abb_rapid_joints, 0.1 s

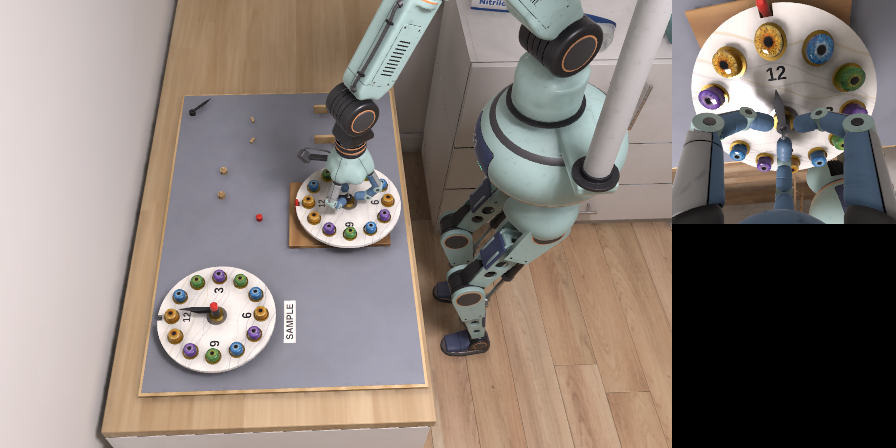R joints -24 31 114 -5 30 157, 405 186 68, 1 0 -100, -63 -78 0, 24, tips 0 -21 132, 17 10 132, -17 10 132. Torso joints 309. Base. Camera 468 1031 1126, -3 -59 -81, -100 4 0
MoveAbsJ [-24.2,30.9,114.2,-4.9,29.8,157.1], vmax, fine, tool0;
g_MoveTo 23.7;
Set_thumb [0.0,-20.6,132.5];
Set_index [16.5,10.4,132.3];
Set_middle [-16.7,10.1,132.4];
Set_torso [308.9];
Set_base [0.0,0.0,0.0];

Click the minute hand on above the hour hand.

MoveAbsJ [-24.2,30.6,114.2,-4.9,30.0,157.0], vmax, fine, tool0;
g_MoveTo 24.9;
Set_thumb [0.0,-19.6,132.5];
Set_index [17.0,10.6,133.2];
Set_middle [-17.4,10.8,132.0];
